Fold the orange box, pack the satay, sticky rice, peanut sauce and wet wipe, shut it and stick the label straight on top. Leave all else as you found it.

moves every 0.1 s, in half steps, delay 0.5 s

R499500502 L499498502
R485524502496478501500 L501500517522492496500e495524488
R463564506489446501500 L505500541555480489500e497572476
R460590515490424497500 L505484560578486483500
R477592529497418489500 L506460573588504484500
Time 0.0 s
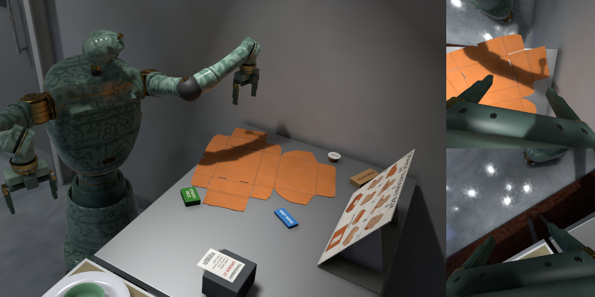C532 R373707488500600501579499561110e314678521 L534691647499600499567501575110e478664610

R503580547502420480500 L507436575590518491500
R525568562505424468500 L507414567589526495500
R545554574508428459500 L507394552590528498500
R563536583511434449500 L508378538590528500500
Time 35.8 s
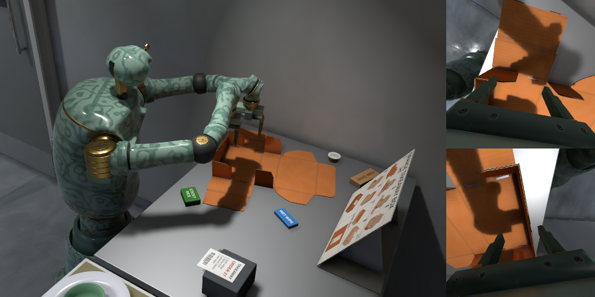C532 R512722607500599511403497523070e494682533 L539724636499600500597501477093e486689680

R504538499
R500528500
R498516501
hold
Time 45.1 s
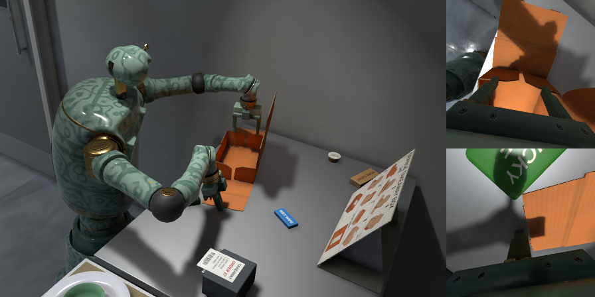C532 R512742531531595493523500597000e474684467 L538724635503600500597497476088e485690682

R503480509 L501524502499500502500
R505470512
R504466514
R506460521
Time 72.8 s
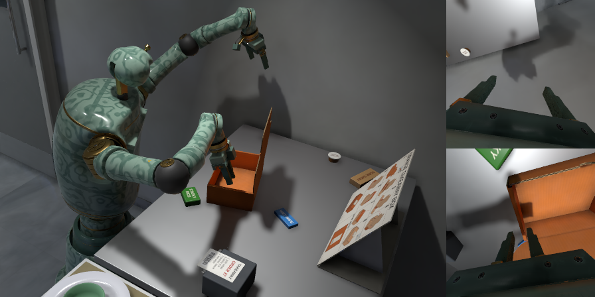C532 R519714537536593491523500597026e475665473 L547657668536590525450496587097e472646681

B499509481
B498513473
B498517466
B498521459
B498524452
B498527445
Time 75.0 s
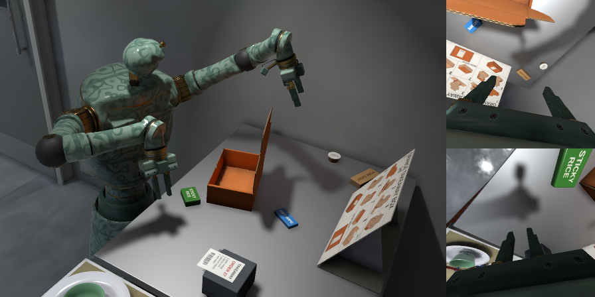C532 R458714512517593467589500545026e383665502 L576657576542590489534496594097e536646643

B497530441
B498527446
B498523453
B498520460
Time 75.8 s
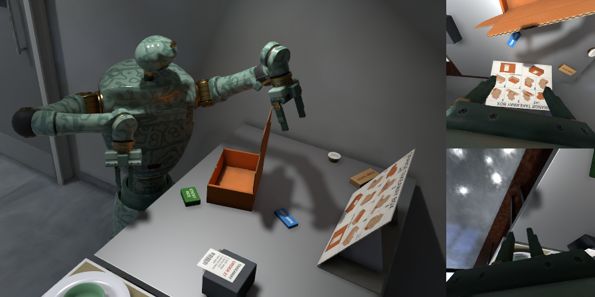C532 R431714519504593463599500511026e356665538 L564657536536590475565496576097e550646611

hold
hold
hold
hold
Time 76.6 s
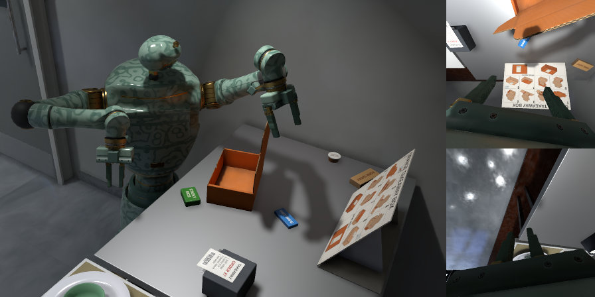C532 R425714522501593463600500502026e352665548 L559657528533590472571496570097e552646604

R500536500502500501500e502496501 L501536496e502514507
R501538498e502504499 L501540498e505522506
R500526500e502502501 L499526502e506516508
R498510506498500499500e500490506 L498508508e501502511
Re500486506 L499496510
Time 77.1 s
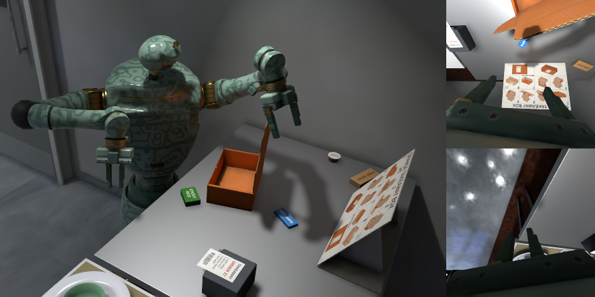C532 R425716522501593463600500502026e352665548 L559659528533590472571496570097e552647604

R501498504 L498496506
hold
R500500500
L503502503
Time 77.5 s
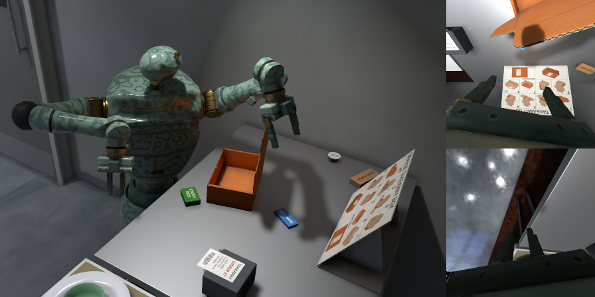C532 R424723522501593463600500502026e352665548 L559665528534590472571496570097e553650606

L534510520498486499500
L573524542499470498500
L598532556497462497500
L601532559497460497500
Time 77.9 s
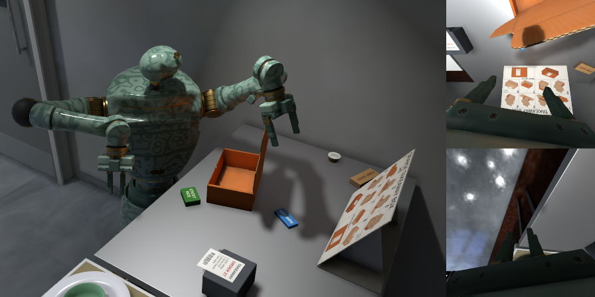C532 R425722522500593463600500502026e352664548 L559665528533590472571496570097e553649606

L598532558497460495500
L598534558499460496500
L596538558499462496500
L596540558497462495500
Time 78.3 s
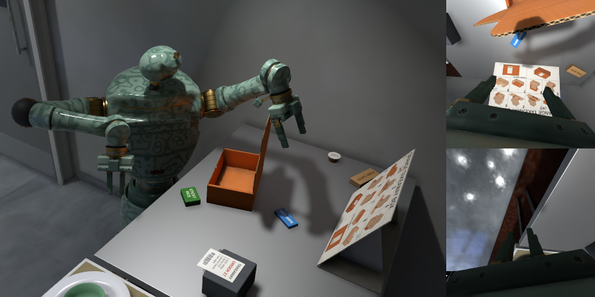C532 R425722522501593463600500502026e352664548 L572670535539589477557496582097e559652612

L594544557497462495500
L589550558499464498500e527546521
L587554557499466498500e526548518
L587556557497466495500
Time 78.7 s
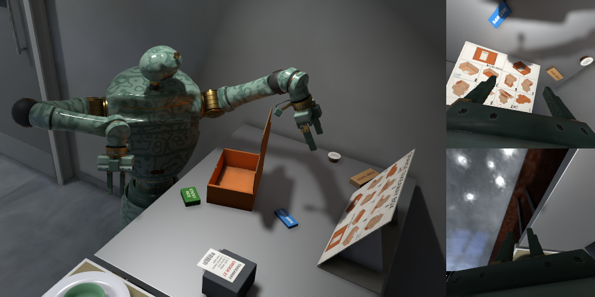C532 R425722522501593463600500502026e352664548 L593677547547588488531496595097e566657620

L584554556497466495500
L582558555499468496500
L579566549499472498500
L575574543499478498500
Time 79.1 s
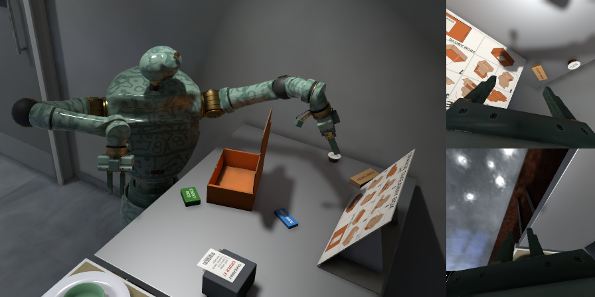C532 R425722522501593463600500502026e352664548 L615690560550586502501498600097e572666625

L569582533499488498500
L563588525499494498500
L559594518
L558592517
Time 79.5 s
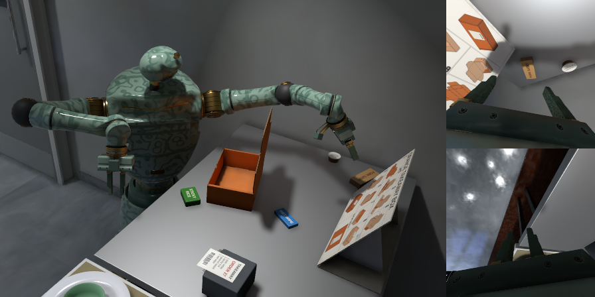C532 R425722522501593463600500502026e352664548 L633704571550586512478499597097e575674628

L538562511
L514524502
hold
hold
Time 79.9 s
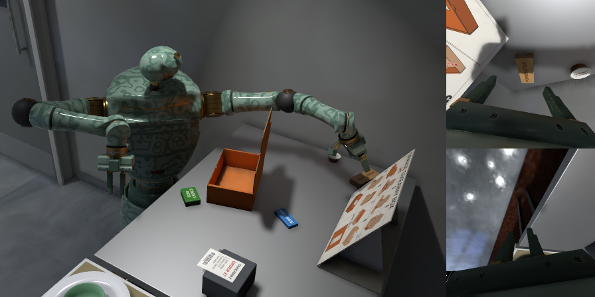C532 R425722522501593463600500502026e352664548 L647723577550585515473500596097e577682627

hold
hold
L507500519500474500490
L514500536500450500500
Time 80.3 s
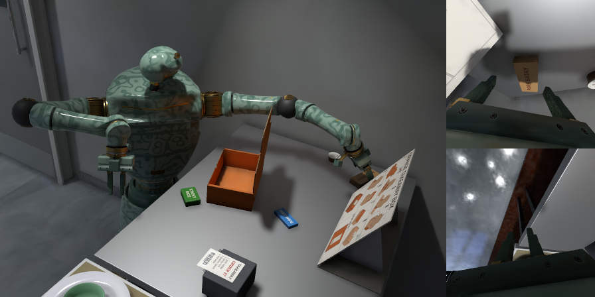C532 R425722522501593463600500502026e352664548 L650729578551585514473500596097e577685626

L510500524500462500500
L502498509
L499496504500498500500
hold
hold
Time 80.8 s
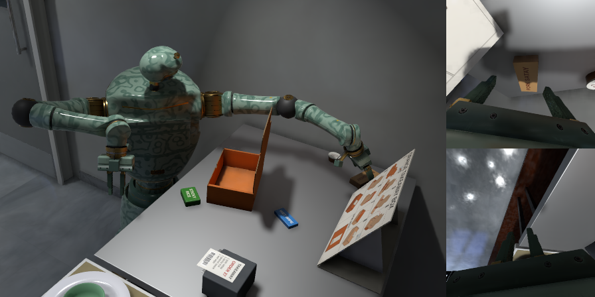C532 R425722522501593463600500502026e352664548 L652729581547585523456500590087e575685620

hold
hold
hold
hold
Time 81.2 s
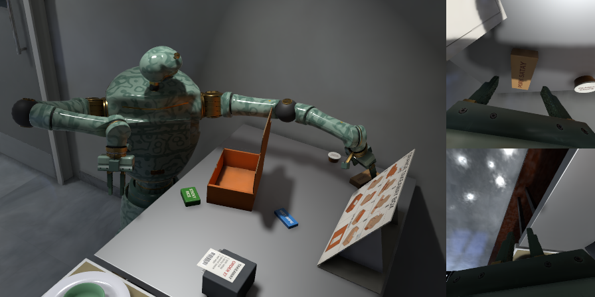C532 R425722522501593463600500502026e352664548 L652729582545585526451500587087e574685617

L507520504
L514538510
L516544511
L514538508
L510532507
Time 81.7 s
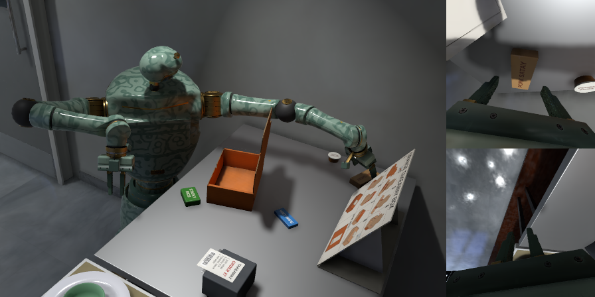C532 R425722522501593463600500502026e352664548 L652729582545585526451500587087e574685617

L507526506
L505514504
hold
hold
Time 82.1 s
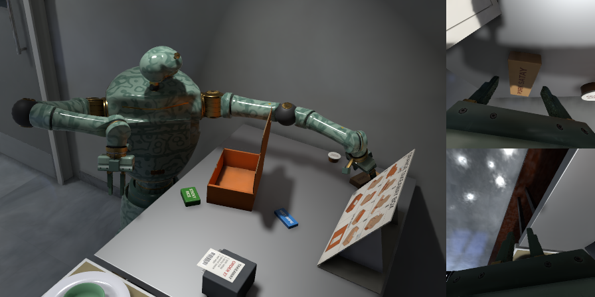C532 R425722522501593463600500502026e352664548 L656739584545585526451500587087e574690615

L498498501500500500496
hold
L499498502500500500496
L500498500
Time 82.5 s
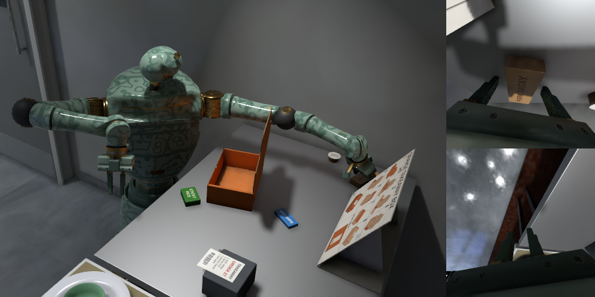C532 R425722522501593463600500502026e352664548 L657742585545585526451500587087e574692614

L500498500498500499496
hold
L499498502500500500496
hold
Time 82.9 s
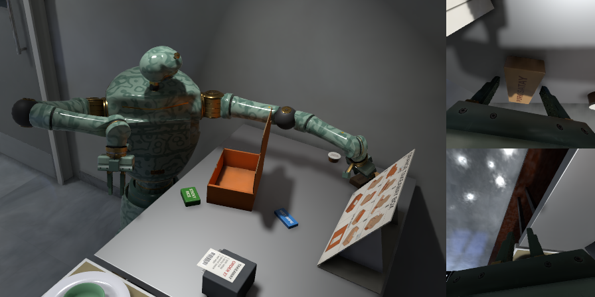C532 R425722522501593463600500502026e352664548 L656741585545585526451500587079e574692614

L500500500500500500496
hold
L499498502500500500496
hold
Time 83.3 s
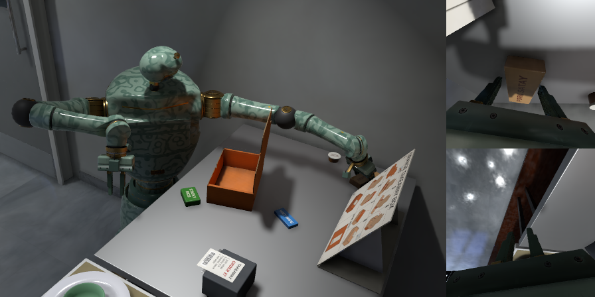C532 R425722522501593463600500502026e352664548 L657741585545585526451500587071e574692614

L498498501500500500496
hold
L500498500500500500496
hold
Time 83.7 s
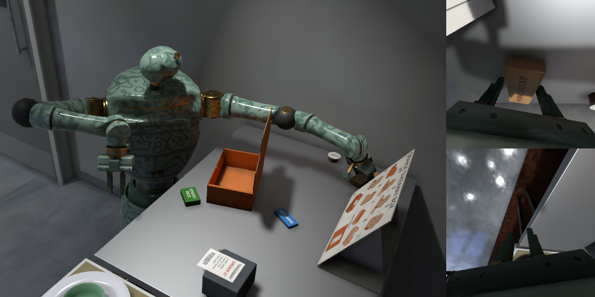C532 R425722522501593463600500502026e352664548 L657741585545585526451500587063e574692614

L500500500500500500496
hold
L499500502500500500496
hold
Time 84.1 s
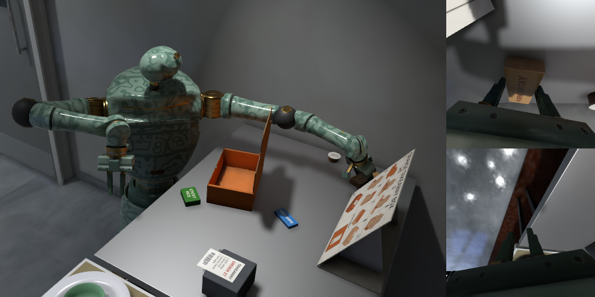C532 R425722522501593463600500502026e352664548 L656741585545585526451500587055e574692614

L499500502500500500496
L500500500500500500506
hold
hold
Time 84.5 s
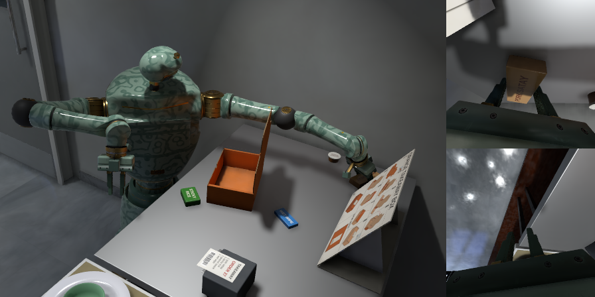C532 R425722522501593463600500502026e352664548 L656741585545585526451500587052e574692614

hold
L496468499e500480508
L490436497e500464513
L479416492e497454516
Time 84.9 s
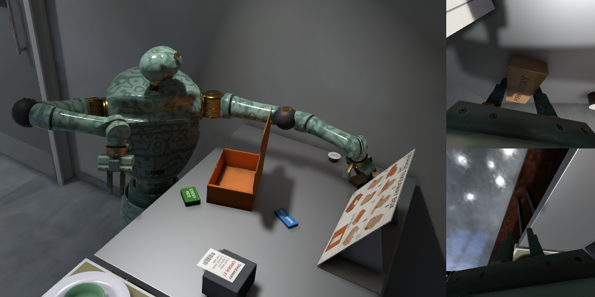C532 R425722522501593463600500502026e352664548 L656741585545585526451500587052e574692614

L467410484
L459408477500500500500
L454406474
L450406473
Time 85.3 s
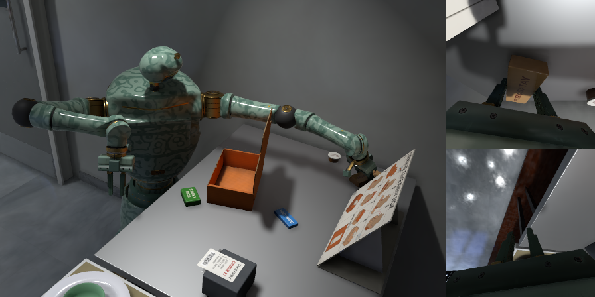C532 R425722522500593463600500502026e352664548 L656735584545585526451500587051e574688615

L448406472
L448404472
L453410476
L471444485500498500506
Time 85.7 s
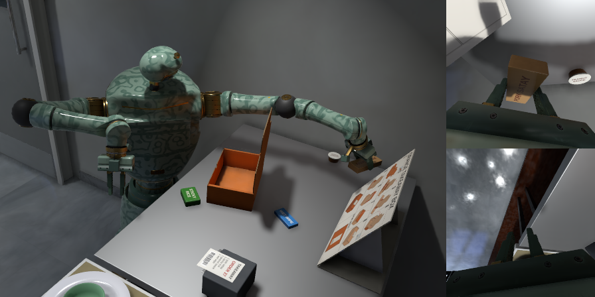C532 R425722522500593463600500502026e352664548 L646713579545585525451500587051e573679618

L489480495
hold
hold
hold
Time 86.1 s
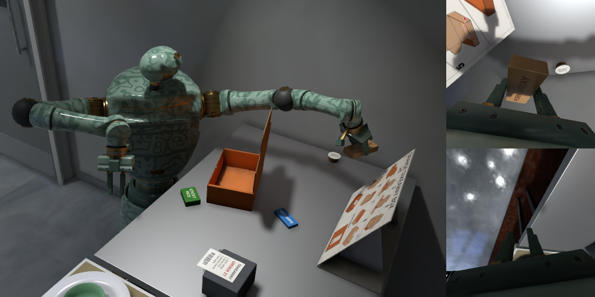C532 R425722522500593463600500502026e352664548 L637696574546585525451500587051e570670615

hold
hold
hold
B498496503
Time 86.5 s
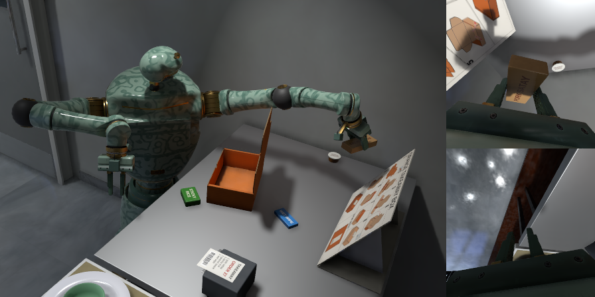C532 R425722522500593463600500502026e352664548 L636694573545585526450500587051e569669613

B495488508
B492479513
B489472518
B486464523
B483458527
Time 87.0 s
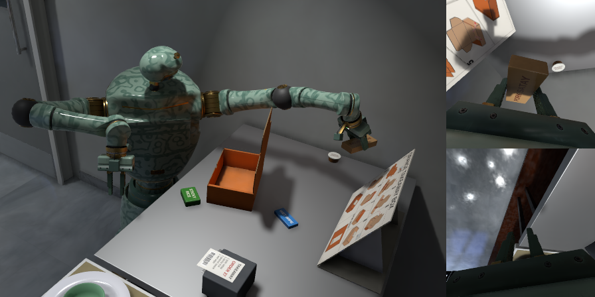C532 R425722522500593463600500502026e352664548 L636694573545585526450500587051e568669614

B481452530
B480448533
B479445535
B479444536
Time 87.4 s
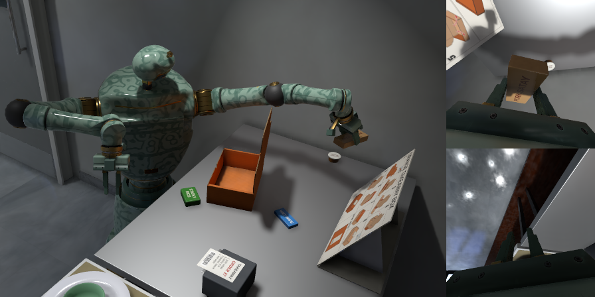C532 R418722523503593463600500508026e345664545 L626694588543585529445500584051e558669622

B479443536
B479443536
B479446534
B480449532
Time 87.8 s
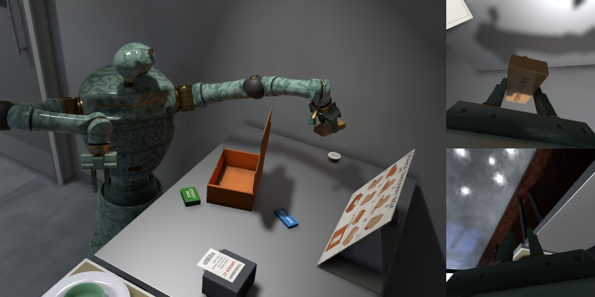C532 R407722524506593464598500518026e333664540 L607694610540585533437500578051e537669637

B482454529
B484460526
R500500500 B487467521
B490475516
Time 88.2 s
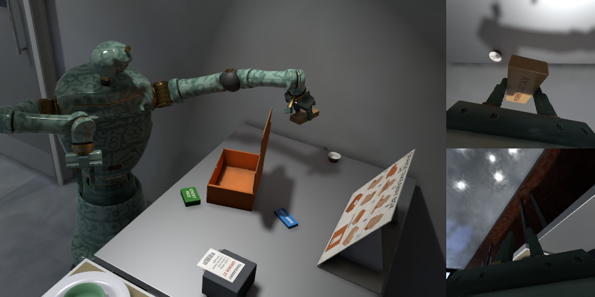C532 R396722525510593465596500529026e321664532 L586694630537585537429500571051e513669650

B493483511
B496491506
hold
hold
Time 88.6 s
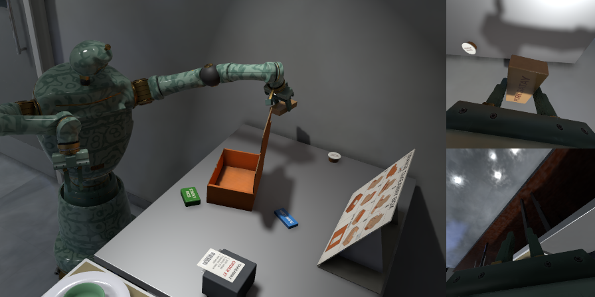C532 R388722524513593465593500535026e312664525 L570694643534585539424500565051e495669658

hold
hold
L493498496500502500500
L472506467500516500500
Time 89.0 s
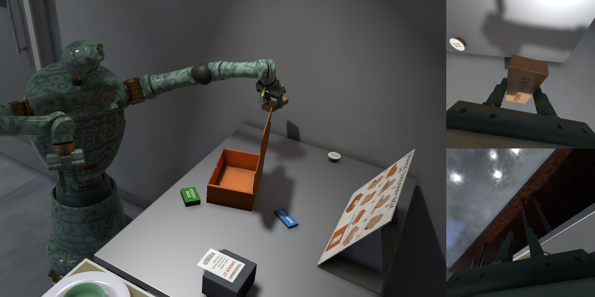C532 R387722524513593466593500537026e310664523 L567694646533585540423500564051e490669660

L448514437500532500500
L432518419499538502500
L429518416499540502500
L431518415499540502500
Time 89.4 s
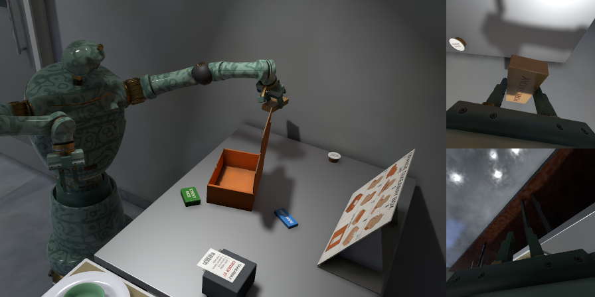C532 R387722524513593466593500537026e310664524 L566694645534585540424500565051e490669661

L434520414499540502500
L437522410499540502500
L442524408499542502500
L449528404499546502500
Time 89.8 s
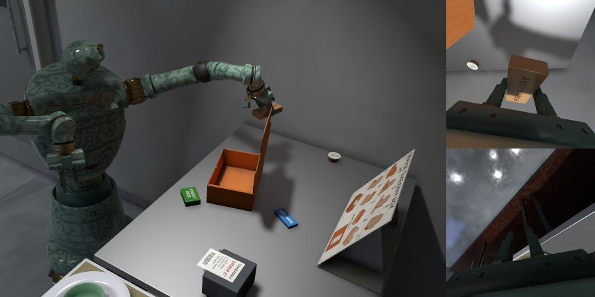C532 R387722524513593466593500537026e310664524 L552698628545585529446500584051e490671670

L458532402499548502500
L466536398500548500500
L474540396498546499500e503510455
Re498500499 L481546396498546499500e503516453
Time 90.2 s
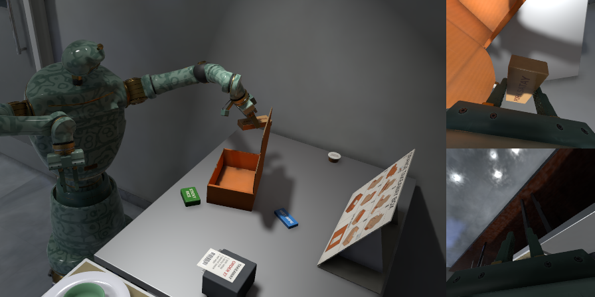C532 R387722524513593466593500537026e310664524 L541702611550585516469500595051e491672669

L487546409498542499500
L494530444498526499500
hold
hold
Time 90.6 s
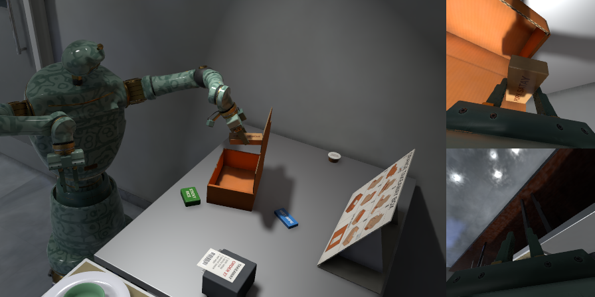C532 R387722524513593466593500537026e310664524 L533711587552585497507499600051e491674661

hold
L500498500
hold
hold
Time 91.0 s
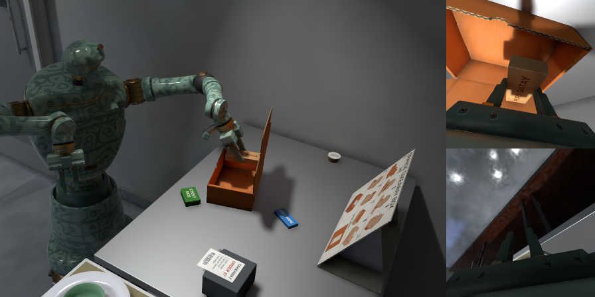C532 R387723524513593466593500537026e310664524 L532717577551585488523500597051e492678655

L500496500
hold
hold
hold
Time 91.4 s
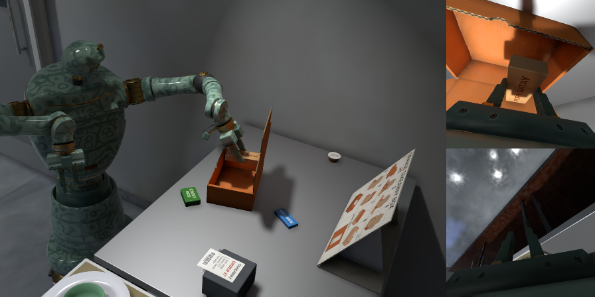C532 R387722524513593466593500537026e310664524 L532717577551585488523500597051e492678655

L495532503
L493566504
L496586505
L499586504
L498568501
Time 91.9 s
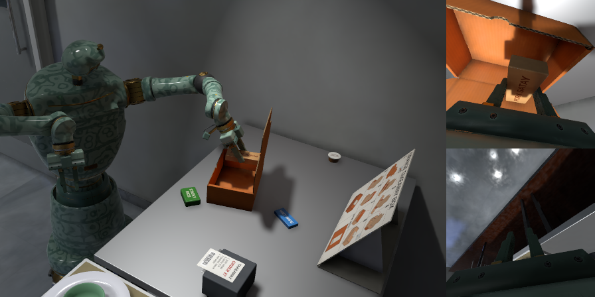C532 R387722524513593466593500537026e310664524 L532717577551585488523500597051e492678655

L498546501500502500512
L498522501
hold
hold
